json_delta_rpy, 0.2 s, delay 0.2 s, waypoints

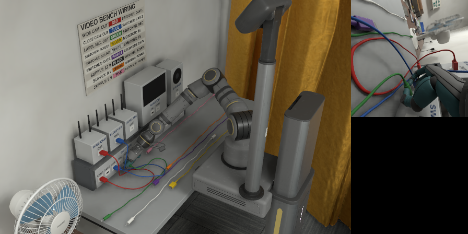R 510 157 33, 46 6 -89, 2 100 8, 2, tips 16 28 91, 17 48 92, 5 37 53. Base. Camera -455 1285 1174, 46 -72 -52, -84 -54 0

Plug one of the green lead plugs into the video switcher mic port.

{"arm": {"position": {"x": 7.7, "y": -3.3, "z": 1.8}, "rotation": {"roll": -0.2, "pitch": -0.2, "yaw": 0.1}, "grip": 0.00, "thumb": {"thumb_x": 1.8, "thumb_y": 11.9, "thumb_z": -6.2}, "index": {"index_x": 1.1, "index_y": -12.1, "index_z": -7.9}, "middle": {"middle_x": 0.0, "middle_y": -0.5, "middle_z": 0.3}}, "base": {"forward": 0.0, "left": 0.7, "turn_left": 0.0}}
